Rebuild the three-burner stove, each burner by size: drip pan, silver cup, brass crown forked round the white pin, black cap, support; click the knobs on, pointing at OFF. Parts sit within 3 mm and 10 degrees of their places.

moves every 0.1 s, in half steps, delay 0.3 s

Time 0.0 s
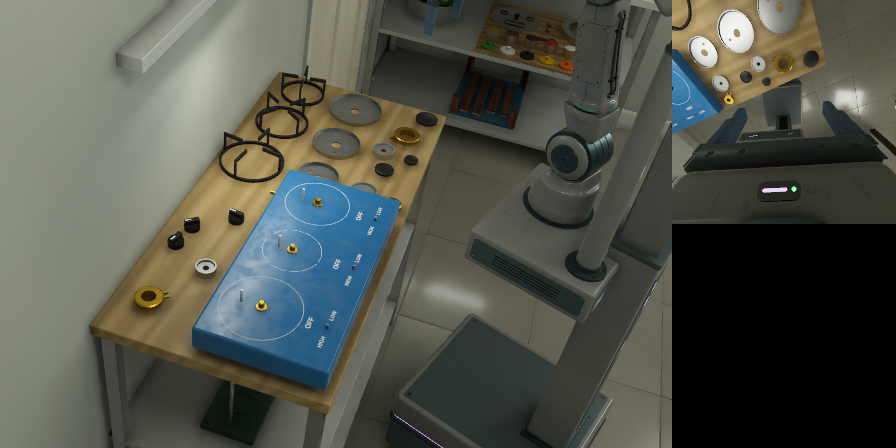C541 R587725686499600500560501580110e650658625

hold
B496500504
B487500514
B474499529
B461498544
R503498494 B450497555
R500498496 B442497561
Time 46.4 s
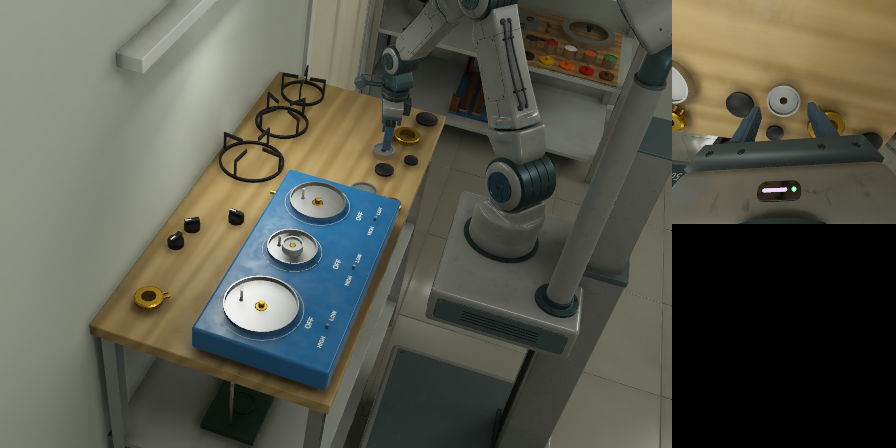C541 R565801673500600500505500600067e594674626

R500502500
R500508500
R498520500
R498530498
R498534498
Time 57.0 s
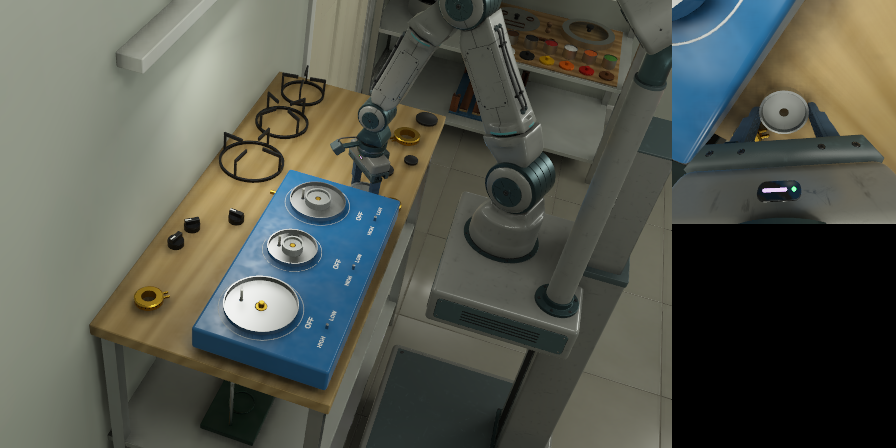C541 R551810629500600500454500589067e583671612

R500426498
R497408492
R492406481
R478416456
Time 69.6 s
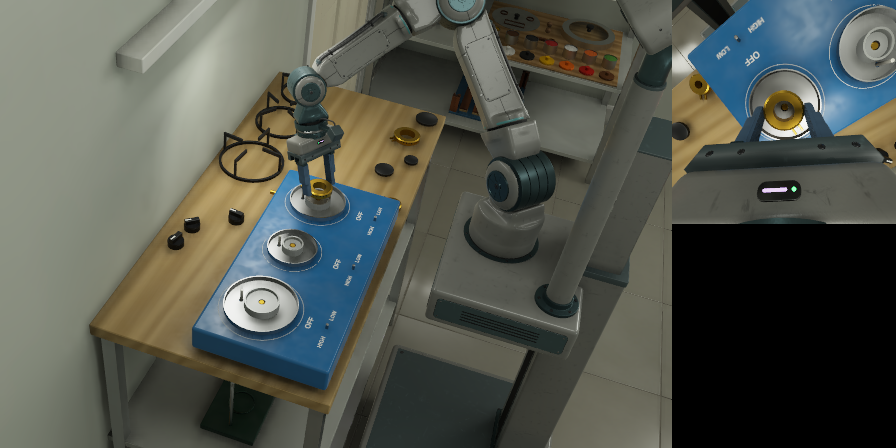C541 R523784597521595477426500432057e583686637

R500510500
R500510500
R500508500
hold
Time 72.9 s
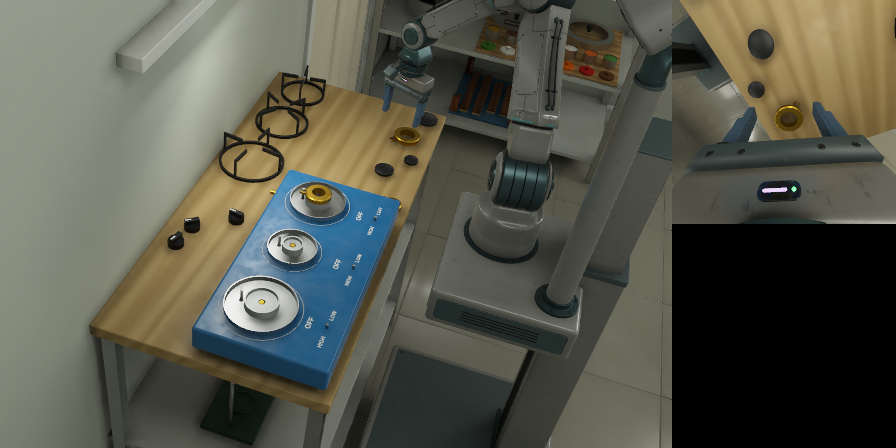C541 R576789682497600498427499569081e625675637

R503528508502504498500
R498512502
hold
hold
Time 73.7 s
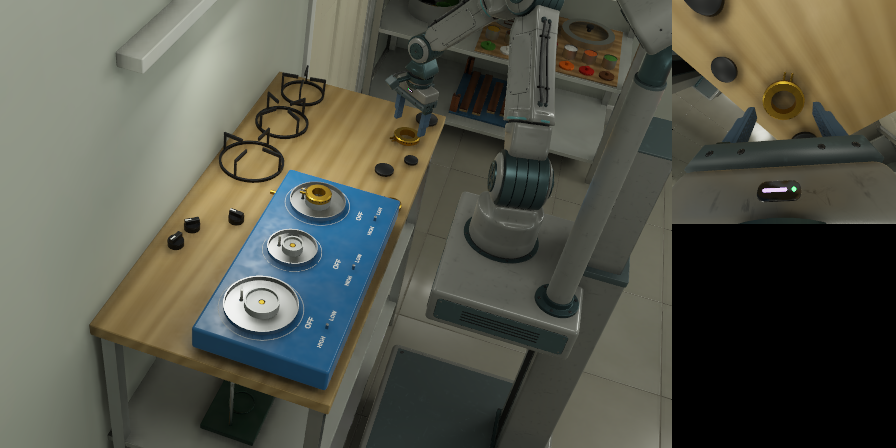C541 R581801691499600501439499579081e623680644

R500518498498500500500
R498528498
R498534500
R498534500
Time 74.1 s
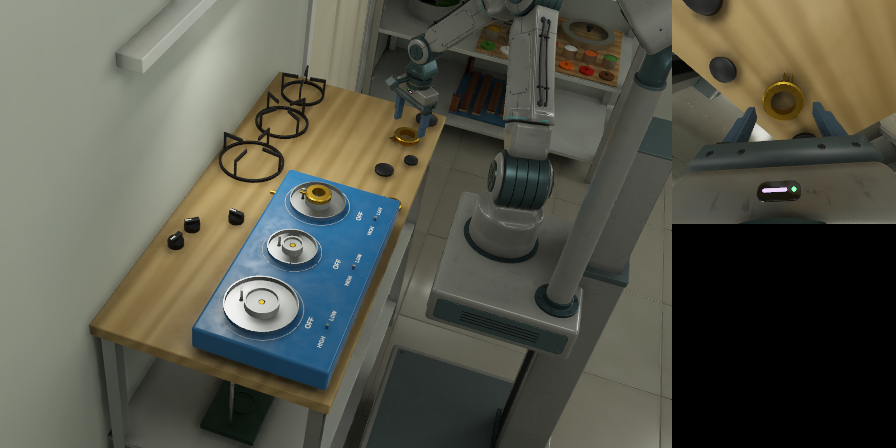C541 R581802691500600500439499579081e623681645

R500524498
R500514500
hold
hold
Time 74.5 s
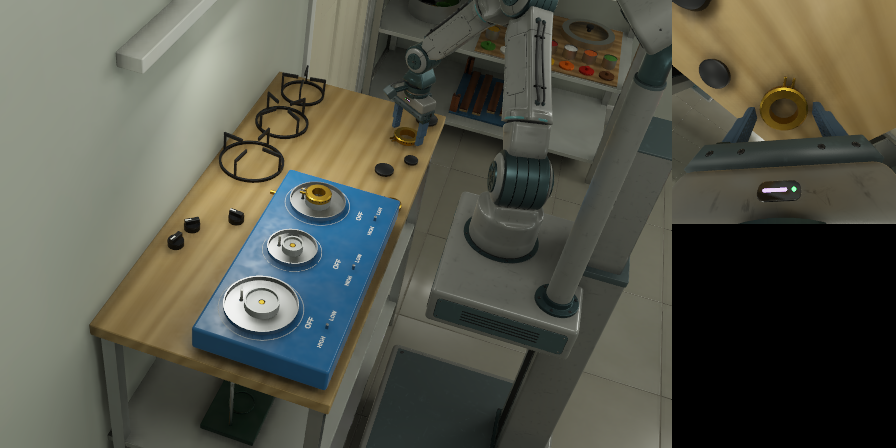C541 R581809691500600500439500579081e621685648

hold
R500500498500500500460
R500500500500500500460
R500500500500500500460
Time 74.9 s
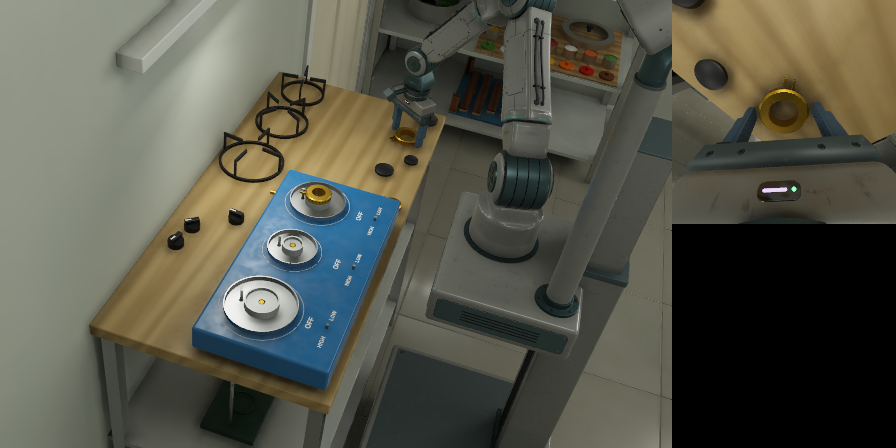C541 R581810691500600500439500579081e621685649

R500500500500500500490
R500500500500500500490
R500500500500500500490
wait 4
R500492498
R498478496
R493450485500502500500
R485424468500504500500
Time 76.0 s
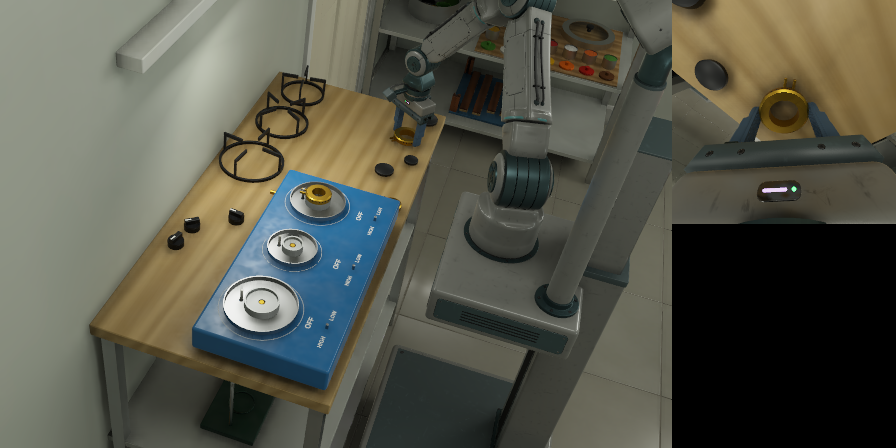C541 R581810691500600500439500579067e621685649

R470406441500506500500
R456402413500510500500
R446412392500512500500
R441428380498514500500
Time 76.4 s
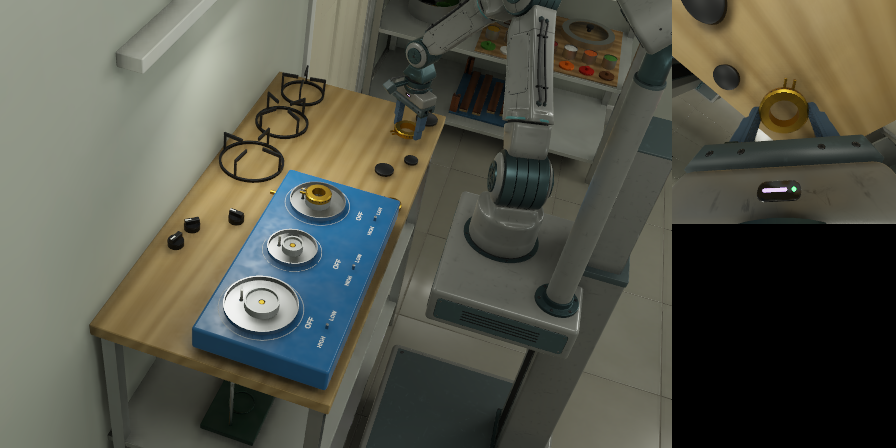C541 R579798687499600500441500581067e622676638

R438456375498514500500
R436480375498514500500
R436494375500514500500
R438498375500514500500e476488454
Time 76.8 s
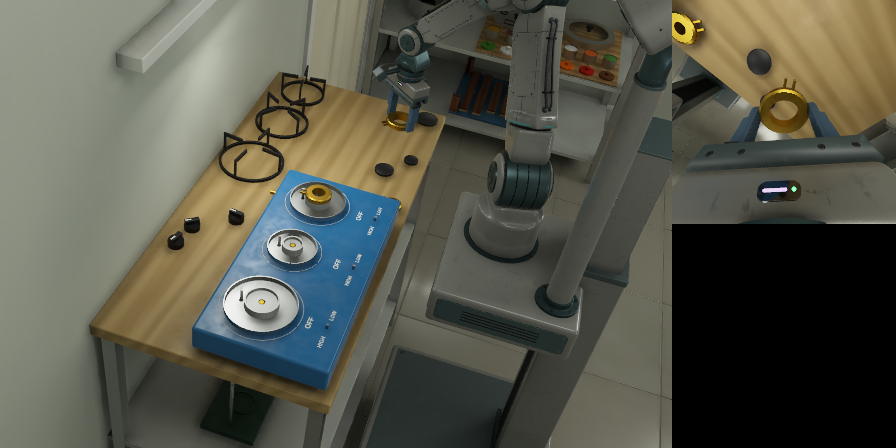C541 R570783667500600500447499585067e618666622

R438500373498514500500
R438500375498514500500
R436498375500514502500
R438498375500514502500
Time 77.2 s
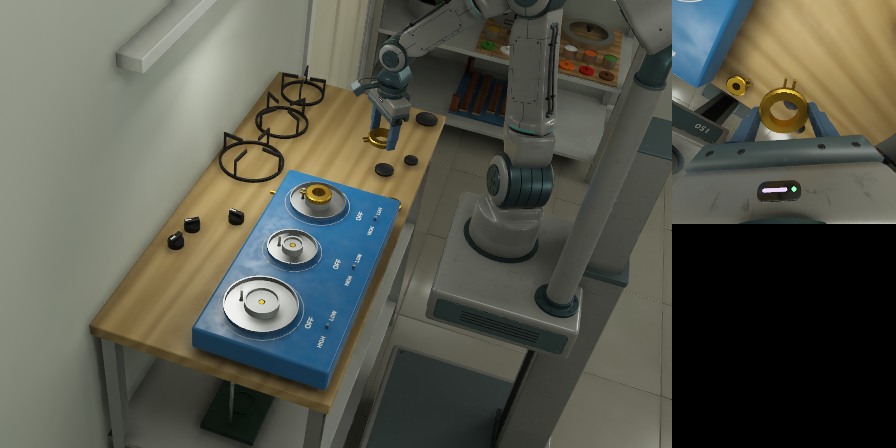C541 R556780638500600501457499590067e611661607

R438498375498514500500
R438500377498514500500
R436500377498516500500
R438500375500516500500
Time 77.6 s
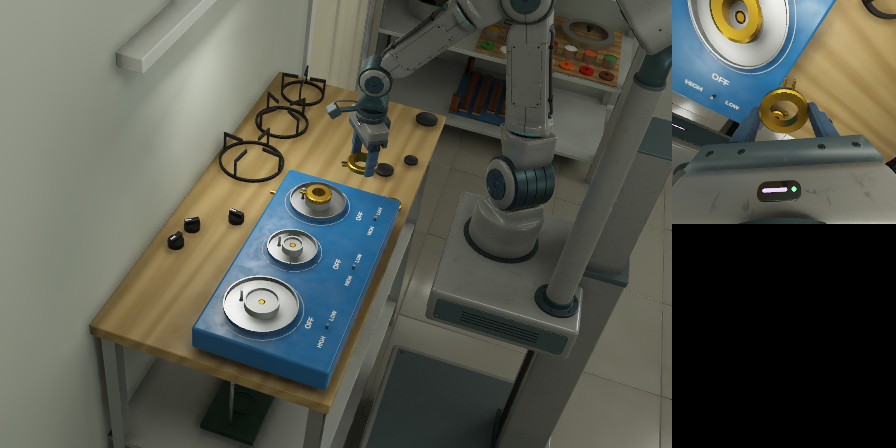C541 R545780615500600501466499594067e607661602

R438500375500514500500e436518494
R438500375500514502500e431522491
R438498375498514502500e427526483
R438498375498514502500
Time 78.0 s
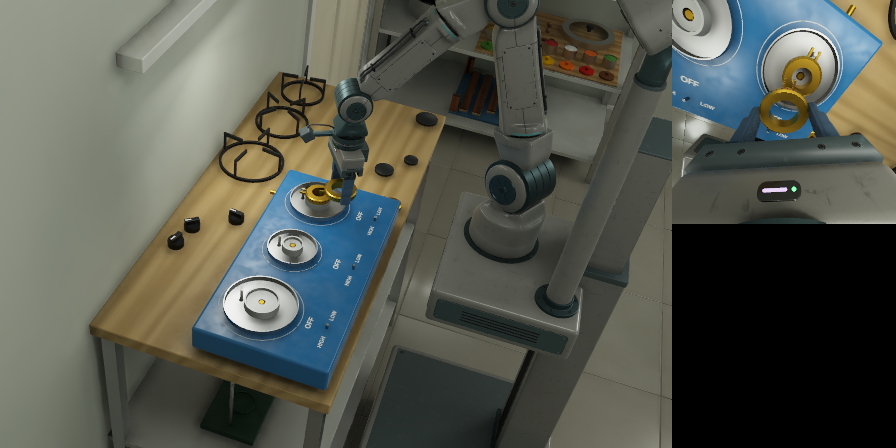C541 R533780589501600500476500597067e596663599

R438498375498514500500
R440498378500516500500
R438500377500516500500
R440500378500514502500
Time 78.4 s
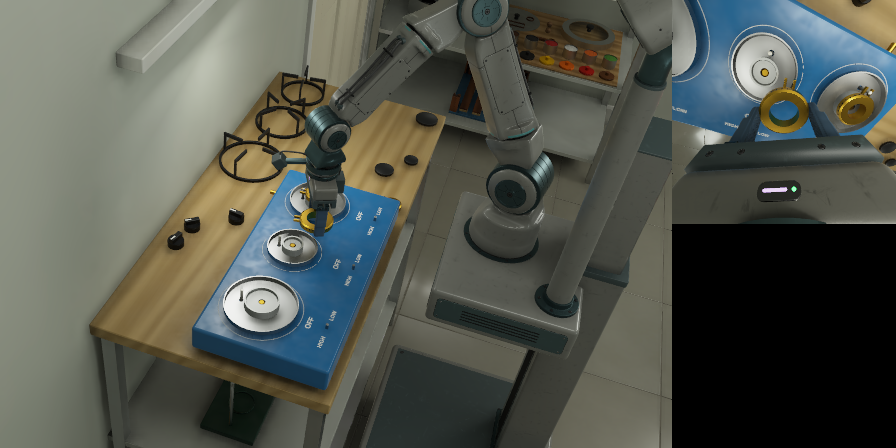C541 R518780560500600500487500599067e577670593

R441500382500512502500
R446498392500512502500e441550444
R458506414498510500500e452546455
R470514441498508500500
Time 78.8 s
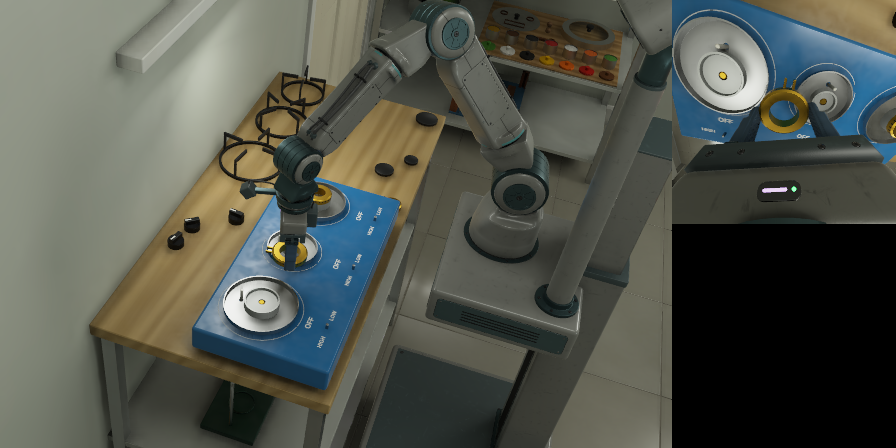C541 R507781538501600500496500600067e566676584

R485516468
R493514487
hold
hold
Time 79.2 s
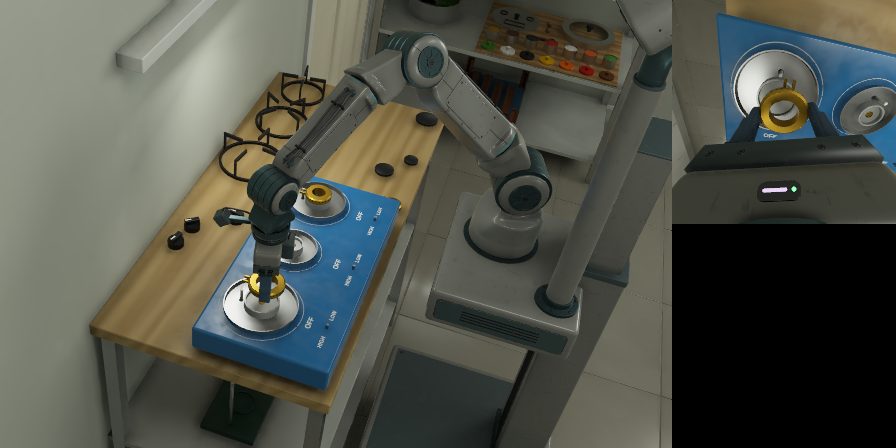C541 R498783518501600500504500600067e555687573

R502498500
hold
hold
hold
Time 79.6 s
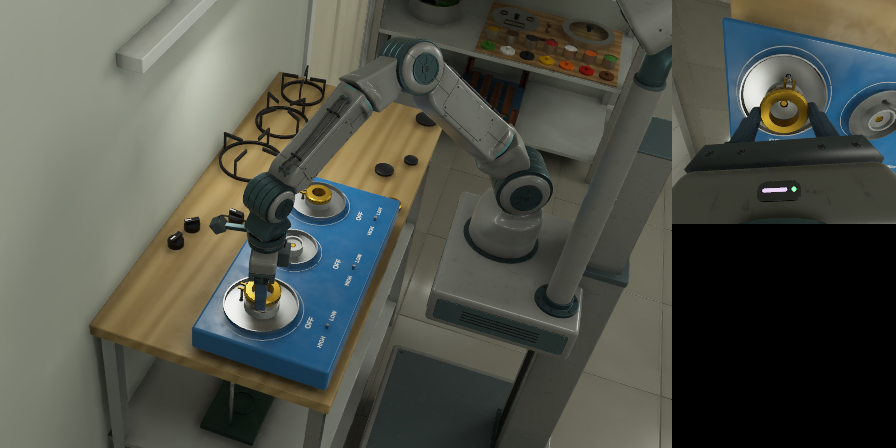C541 R498784517501600500504500600067e554687572

R500500500
R500502500500500502500
R498506500
R500508500
R500510502
R500510502
R500510500
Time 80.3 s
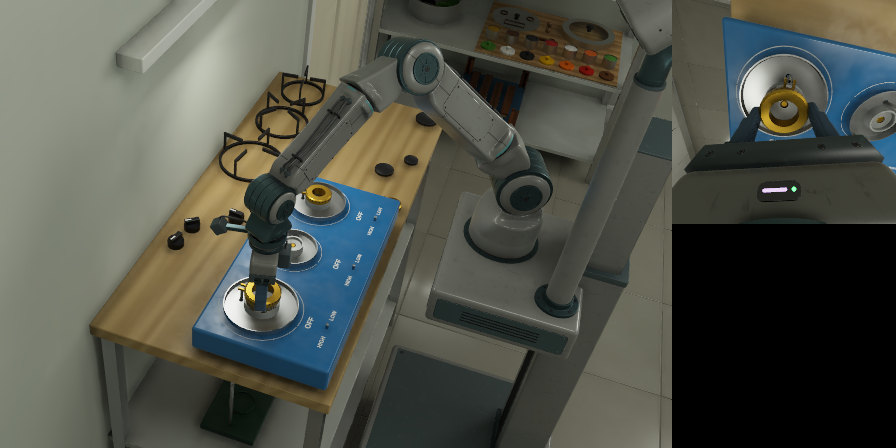C541 R498785517500600500504500600067e554688572

R500510500
R500506500
hold
hold
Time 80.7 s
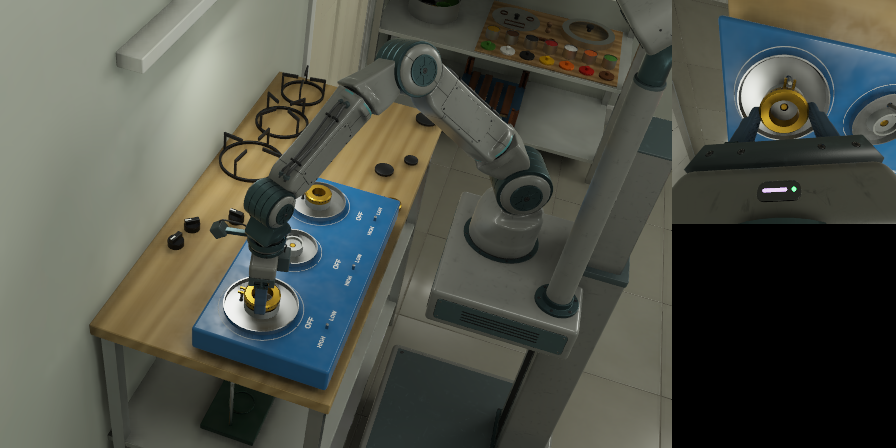C541 R498787517500600500504500600067e554688572

R500500500500502500514
hold
R502500500500500500500
hold
hold
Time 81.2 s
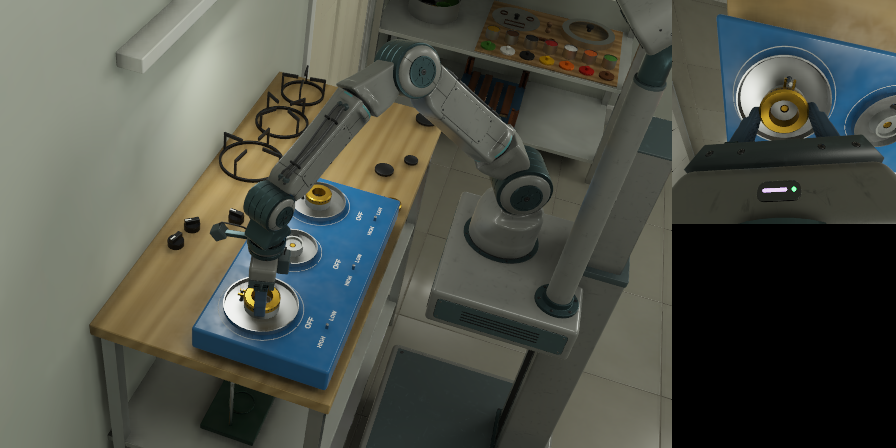C541 R497788517500600500505500600067e553689571

hold
R500498502
R500488502
R502478502
R505466509500502500500
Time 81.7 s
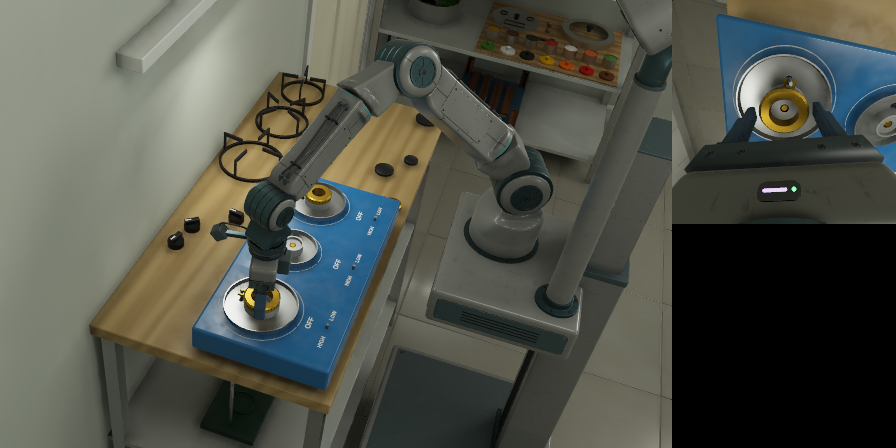C541 R498788517500600500505500600081e553688572

R514462519500506498500
R530472543500514498500
R548488565498522496500
R564498591499528494500
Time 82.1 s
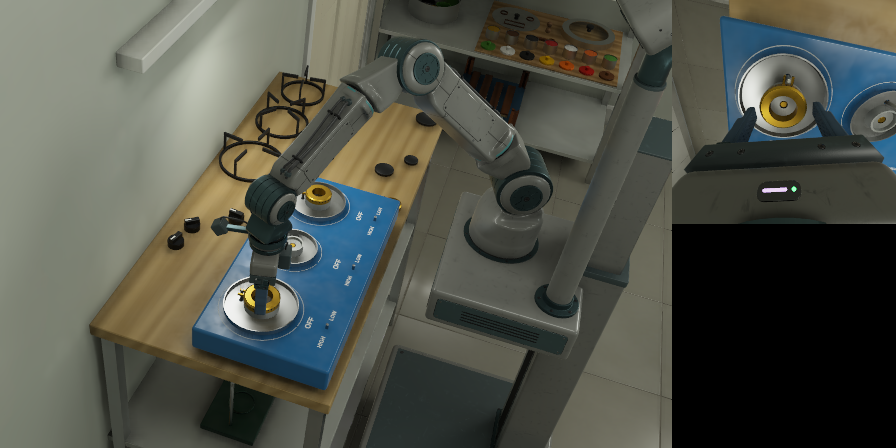C541 R498783518500600500506500600081e556685573

R574500606499532494500e563450554
R580500612499534494500
R581500614499536492500
R579500614497536492500
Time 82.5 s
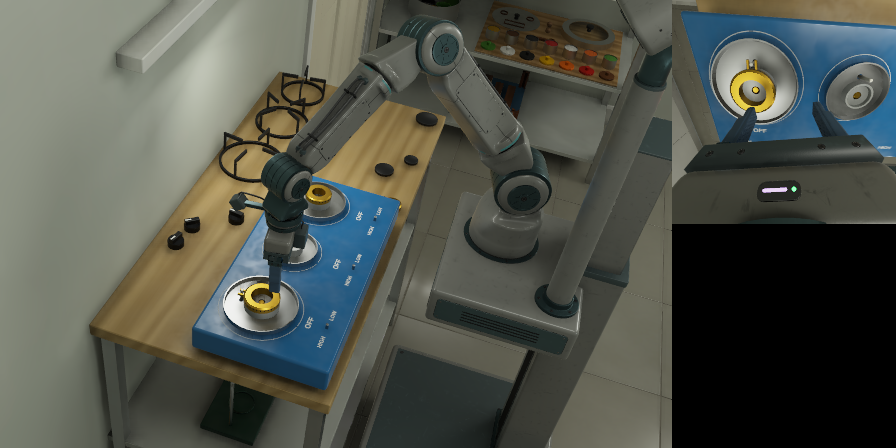C541 R507781530502600499519501598081e564678579

R580500612497536494500
R582498612497536494500
R582498612497536494500
R580500612497536494500
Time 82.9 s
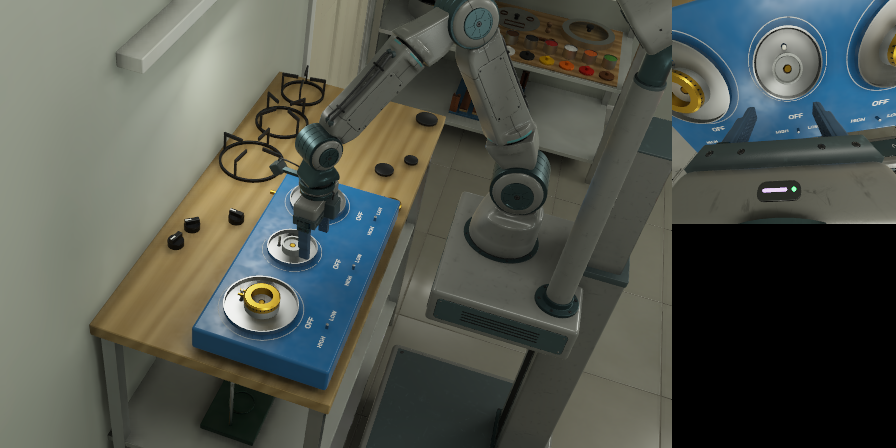C541 R525781557507600496546501589081e584666590

R579500614497536494500
R580500612497536494500
R580500612497536494500
R578504612494534495500
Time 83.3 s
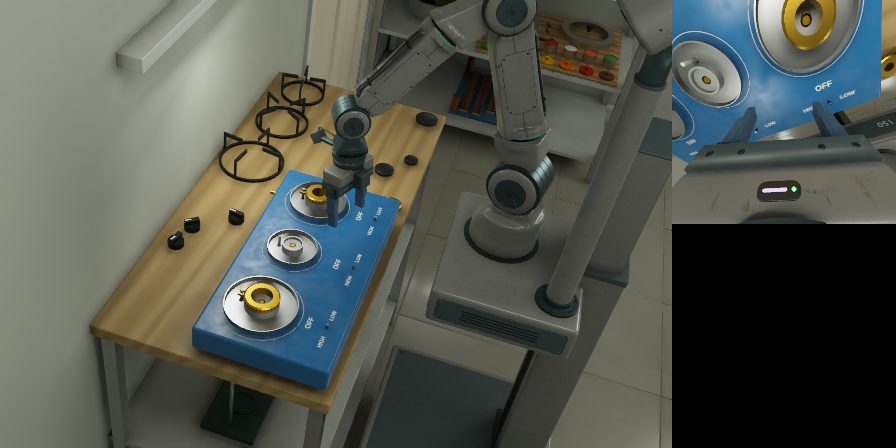C541 R541781580509599491568501574081e600660592

R576508608494534495500
R567524597496530496500
R555540580496526496500
R537550554498516498500
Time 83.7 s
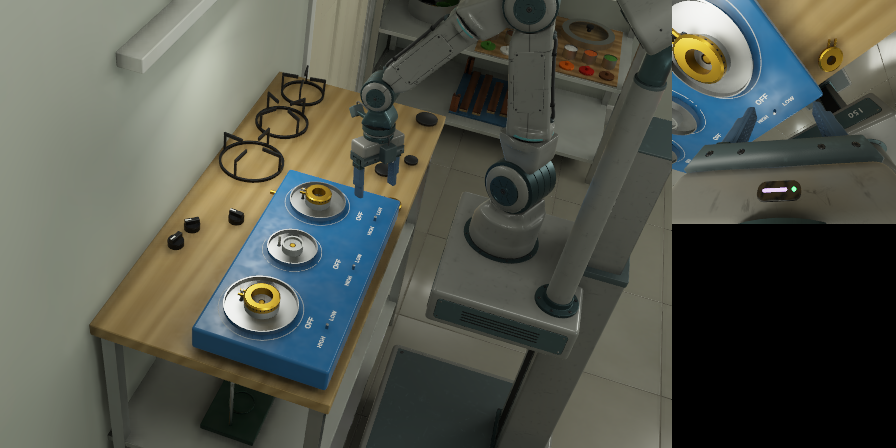C541 R557782604508598484584501554081e608659593

R521548532500510498500
R509534513e486512539
R502520504e494508524
hold
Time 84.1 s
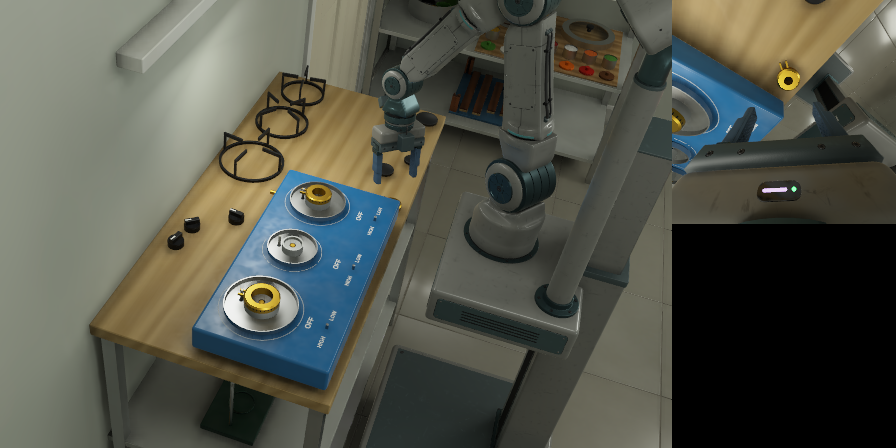C541 R567790618507598480592501540081e605661603

hold
hold
R500500500
R500500500500500500476
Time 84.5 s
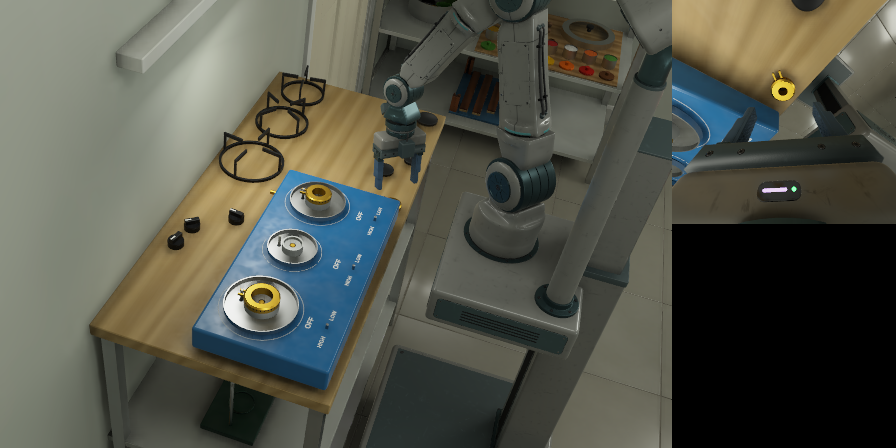C541 R568793619508598481592500539081e604662606

R500502500
R500504500
R500514500
R500524498
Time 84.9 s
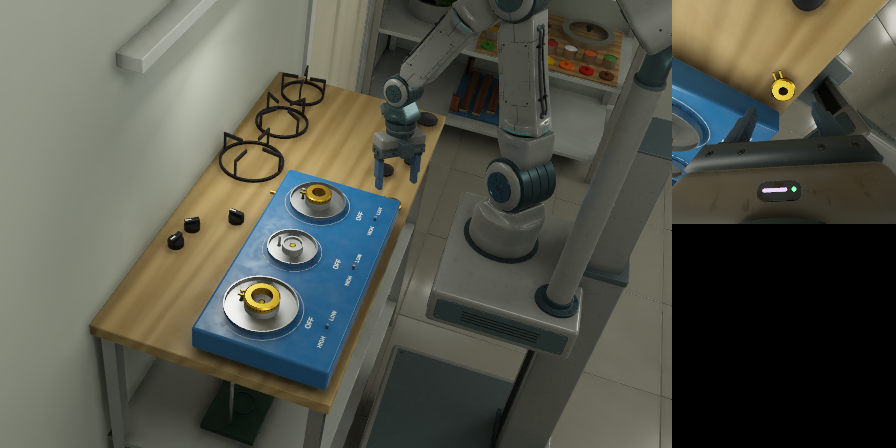C541 R568793619508598481592500539057e604662606

R500534500
R500540500498498500500
R500544500
R500544500
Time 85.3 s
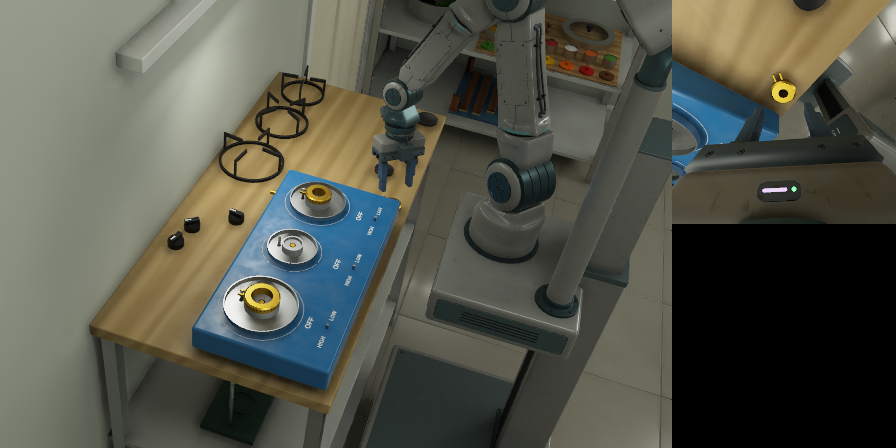C541 R568797619508598481592500539057e601664610

R500538500
R500528500
R498516500
R500508500
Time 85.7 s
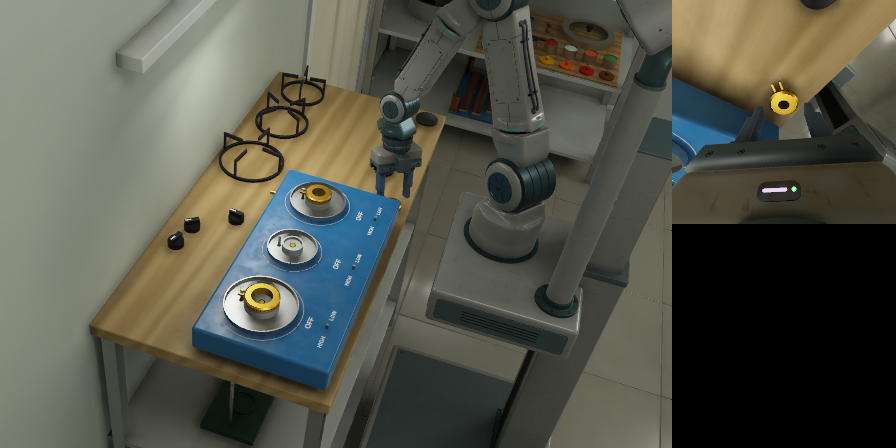C541 R568805619508598480592500539057e596668616

R500504500
hold
hold
hold
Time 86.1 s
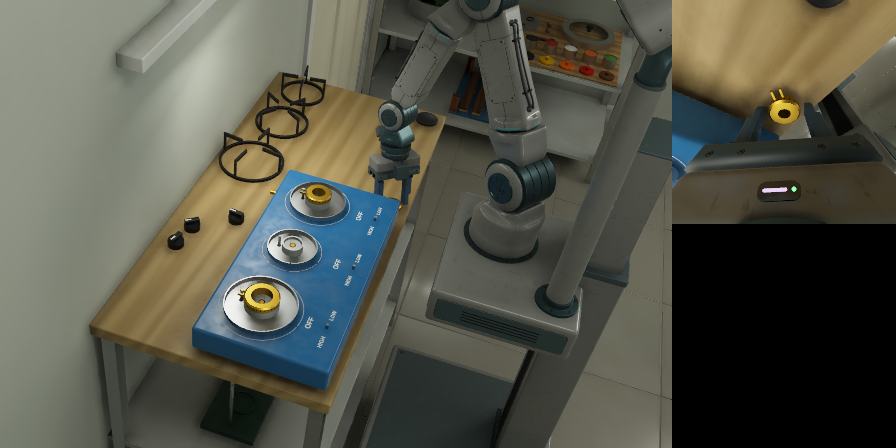C541 R568809619508598480592500539057e593670619

R500498500500500500460
R500498500500500500460
R500500500500500500460
R500500500500500500490
R500500500500500500490
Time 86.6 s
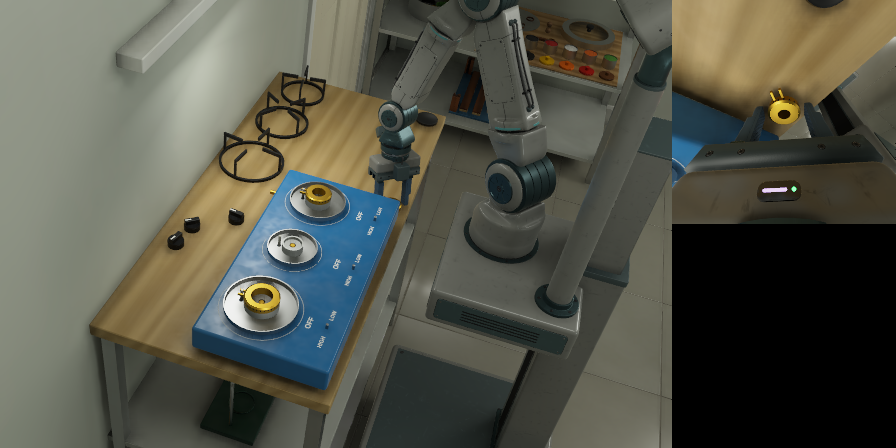C541 R568809619508598480592500539044e593670619

R500500500500500500490
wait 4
R500490500
R500476500
R500450500
R500424500
R496406496
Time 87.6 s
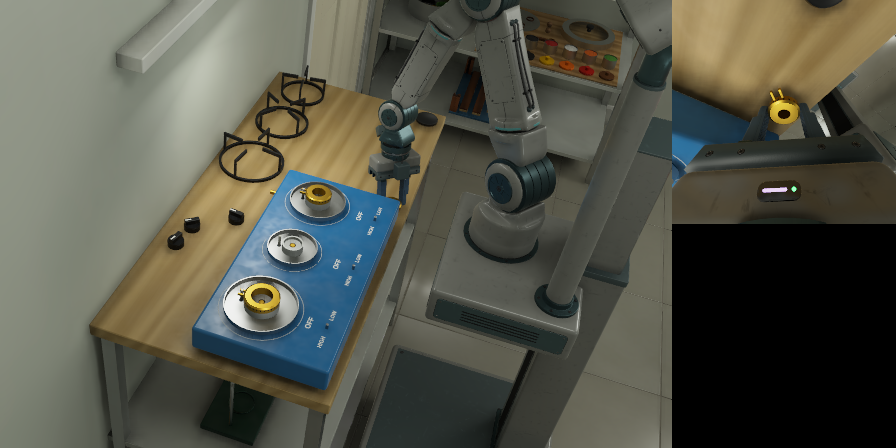C541 R568807619508598480592500539044e595669617

R489406489500498500500
R473422471500490500500
R452444451500484500500
R431472427500480500500
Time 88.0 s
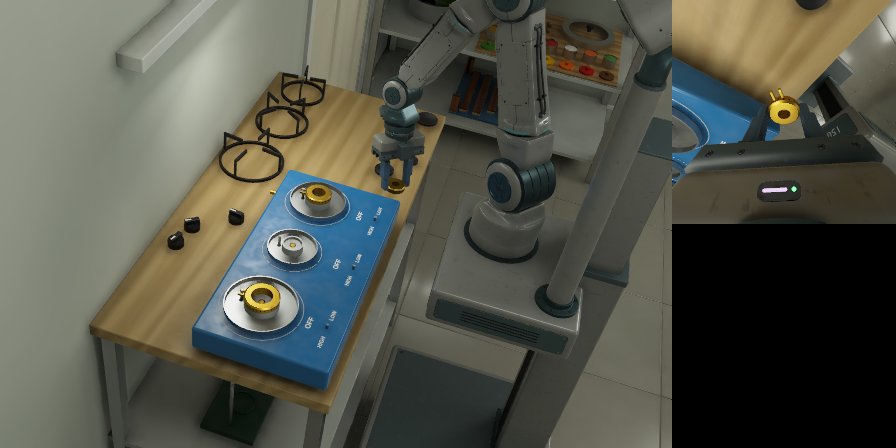C541 R567790618508598481592501540044e606661603

R414490411500476500500
R405500402498472500500
R401500400498470500500
R401500398500470500500
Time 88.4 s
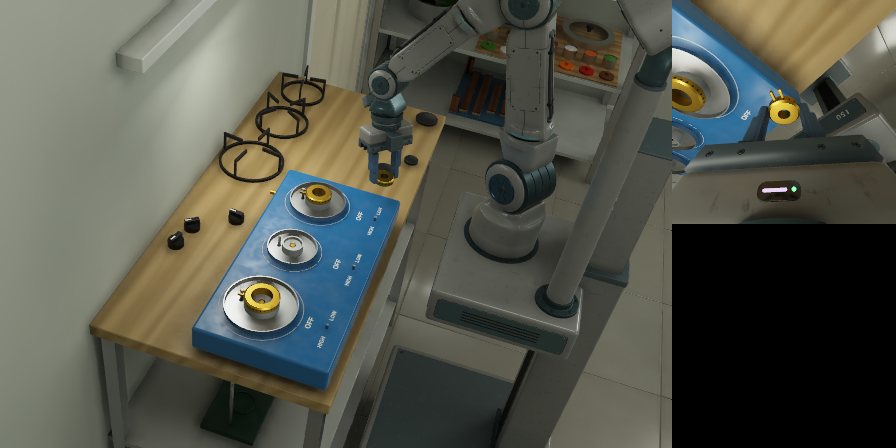C541 R557782607510598482587500550044e607660596

R401500398500472502500e423528511
R403500398500472502500
R403500402498472502500
R411500407498472500500
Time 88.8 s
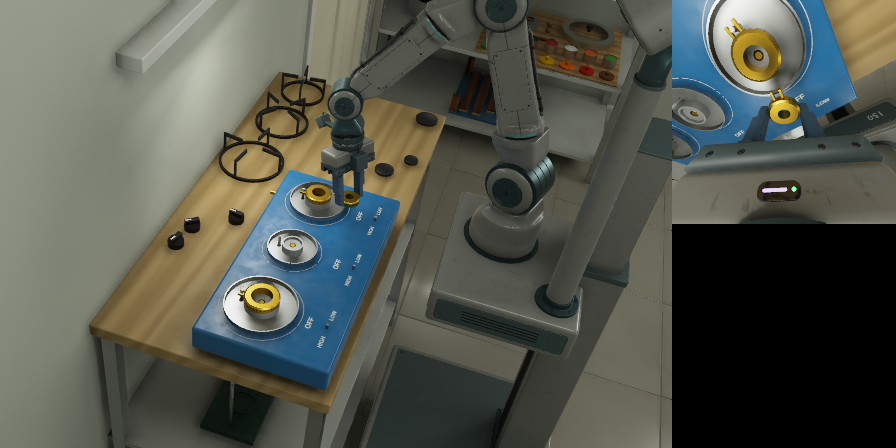C541 R534782583515598485572500569044e589665598

R420500418500476500500
R442500440500482502500
R462502460500488502500
R482506482
